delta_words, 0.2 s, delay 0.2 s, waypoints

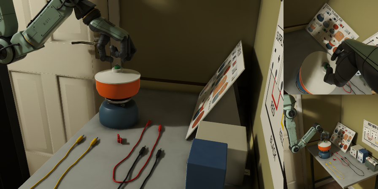R -87 258 907, 2 100 0, 100 -2 -9, 14, tips 22 33 129, 23 80 131, 8 52 89, -14 48 79. Base. Camera 485, 0 38 92, 100 1 0

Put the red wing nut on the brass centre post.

R right 1 up 22 ccw 6 tipleft 1 open 1t500500500i500500500m500500500r500500500 B500500501
